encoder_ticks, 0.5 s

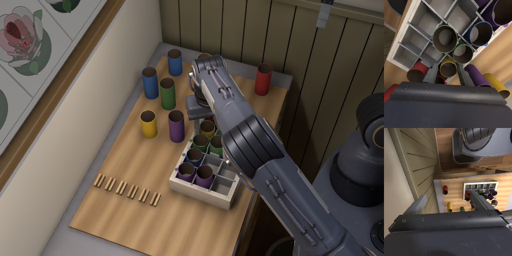R joints -14 -16 -5 86 -23 112 1, 259 -334 401, 0 0 -100, 1 100 0, 110. L joints -33 63 13 66 -29 69 -3, 477 -142 76, 0 0 -100, 85 53 0, 50. Torso joints 500. Base. Camera 235 605 1183, 21 -54 -82, -94 -34 -1
1893,1861,1987,3025,1787,3318,2055,110,1669,2762,2201,2800,1716,2830,2019,50,500,0,0,2048

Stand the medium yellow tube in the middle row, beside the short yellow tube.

1893,1860,1988,3025,1787,3319,2055,110,1669,2733,2208,2768,1724,2870,1999,53,500,0,0,2048
